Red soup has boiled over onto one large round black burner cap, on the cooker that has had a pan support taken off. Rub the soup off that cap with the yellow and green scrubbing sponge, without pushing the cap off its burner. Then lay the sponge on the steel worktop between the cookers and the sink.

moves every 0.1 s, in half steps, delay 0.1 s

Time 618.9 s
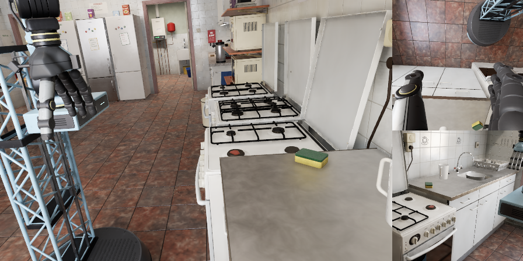C520 R413546414500600500504500600152t500408676i530590678m500590678r470590678e362413496

hold
R512502503500502500500t500503500i500497500m500497500r500497500
R531506509500504500500t500507500i500493500m500493500r500493500
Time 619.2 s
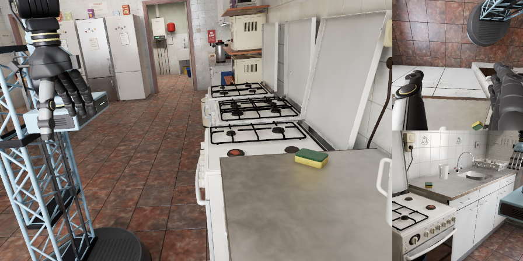C520 R413546414500600500504500600152t500408676i530590678m500590678r470590678e362413496

R556512516499508497500t500510500i500490500m500490500r500490500
R575518523499512497500t500510499i500490499m500490499r500490499
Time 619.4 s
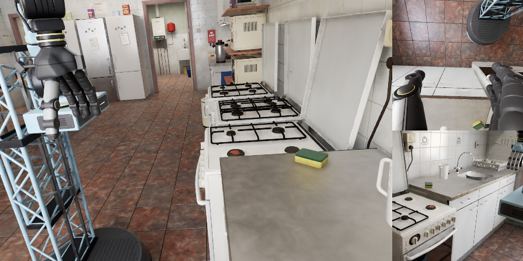C520 R417547415500600500506500600148t500413677i530585679m500585679r470585679e363413496

R594522529499514497500t500509499i500490499m500490499r500490499
R611526532499514497500t500507500i500490500m500490500r500490500
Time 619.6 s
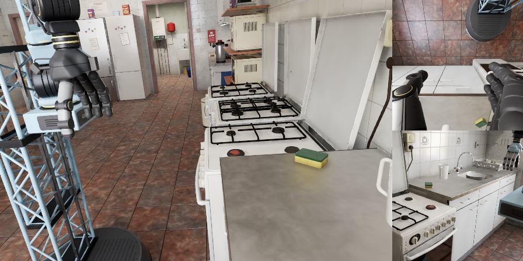C520 R425549417501600500511500599135t500419676i530577678m500577678r470577678e365414494

R622528535499514497500t500507500i500490500m500490500r500490500
R624528536499512497500t500507500i500489500m500489500r500489500
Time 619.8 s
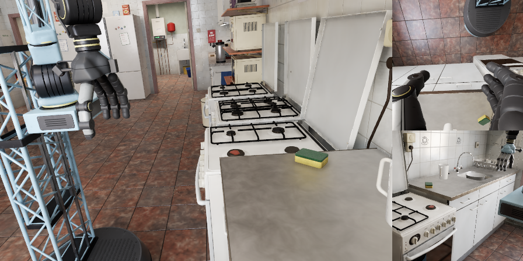C520 R437552421501600499516501599125t500423676i530571678m500571678r470571678e369415491

R623528538499512497500t500507500i500489500m500489500r500489500
R623528538498514495500t500508499i500489500m500489500r500489500
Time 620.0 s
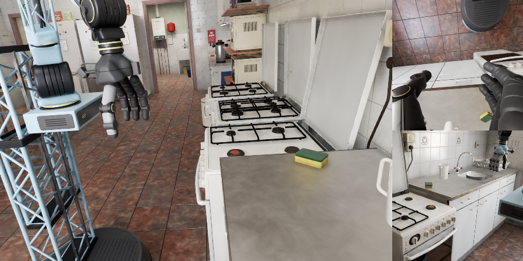C520 R450554425502600499520501598114t500427676i530565678m500565678r470565678e375417488

R624528536498514495500t500508499i500495500m500495500r500495500
R624528536498514495500t500509499i500496500m500496500r500496500
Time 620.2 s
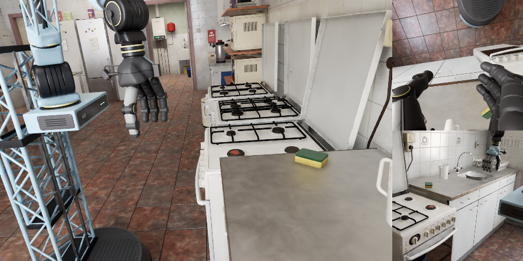C520 R463557429503600498526501597103t500432676i530558678m500558678r470558678e382420485

R624528536500512496500t500509500
R623528538500512496500t500501501i500496500m500496500r500496500
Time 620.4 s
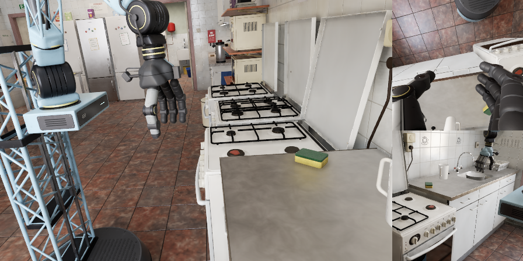C520 R475560432504600497530501595097t500436676i530557678m500557678r470557678e389423482

R622528535499514497500t500508501i500493500m500493500r500493500
R622528535497514497500t500501500i500499500m500499500r500499500
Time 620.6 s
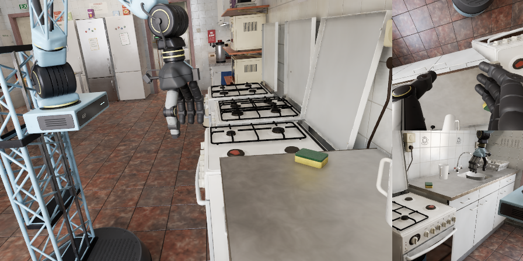C520 R488563436504600497535501594093t500438676i530555678m500555678r470555678e398427480

R624528536498514495500t500502500
R624528536498514495500t500501499i500503500m500503500r500503500
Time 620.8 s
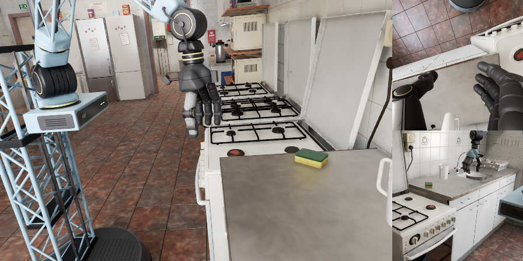C520 R501566440505600496539502592088t500441676i530553678m500553678r470553678e407431479

R622528535498514495500
R624528536497512497500
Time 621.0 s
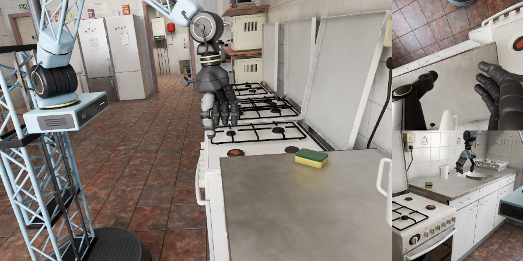C520 R514569444505600496544501590090t500442676i530554678m500554678r470554678e415436479

R624528536498512495500
R623528533498514495500
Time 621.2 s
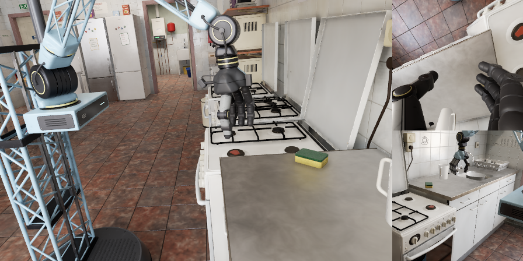C520 R527572448506600495548502588089t500442676i530555678m500555678r470555678e425442480

R623528533500514496500
R624528536499514497500
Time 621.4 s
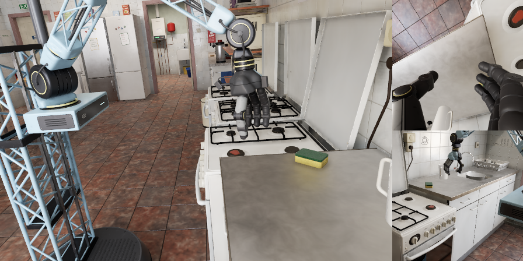C520 R539575451507600494553501585089t500442676i530555678m500555678r470555678e434449482

R622528535497512497500
R622528535498512495500
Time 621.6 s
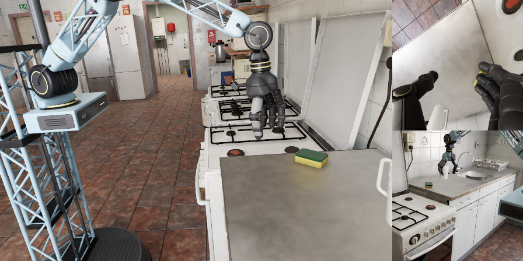C520 R552578455507600494557501582089t500442675i530555678m500555678r470555678e443458484

R617528533498512495500
R607528526498512495500
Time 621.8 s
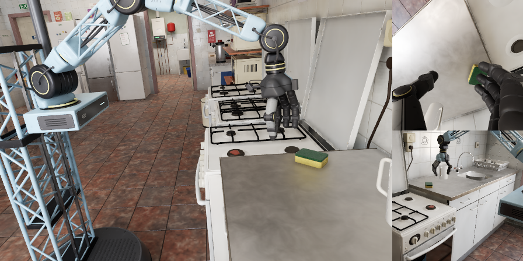C520 R565581459507599493561501580089t500442675i530555678m500555678r470555678e451468487

R597528524498512495500
R584530522498512495500
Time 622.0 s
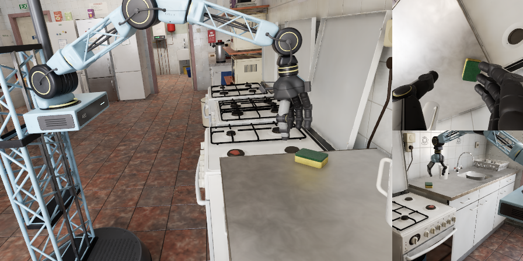C520 R575584462508599492564501577089t500442675i530555678m500555678r470555678e459480490

R572536519498512495500
R550538511497510497500
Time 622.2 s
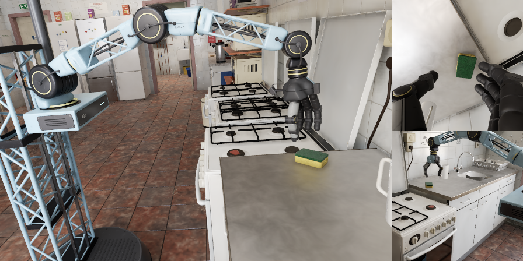C520 R584587465509599491567501574089t500442675i530555678m500555678r470555678e465491493

R527534503499508497500
R511518500
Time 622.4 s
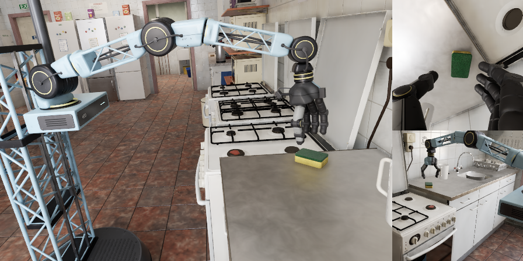C520 R588591466509599490570501571089t500442675i530555678m500555678r470555678e469502495

R503506499
hold
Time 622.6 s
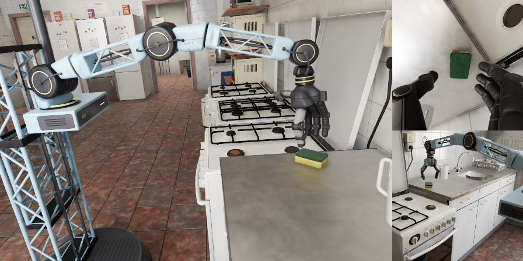C520 R589593466509599490571500570089t500442675i530555678m500555678r470555678e470506495

hold
hold
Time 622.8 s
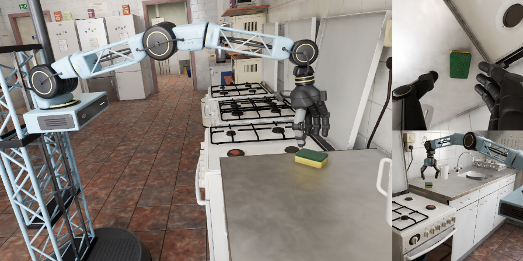C520 R589593466509599490571500571089t500442675i530555678m500555678r470555678e470506495

R503516499t500502500i500498500m500498500r500498500
R506532501500502500500t500504500
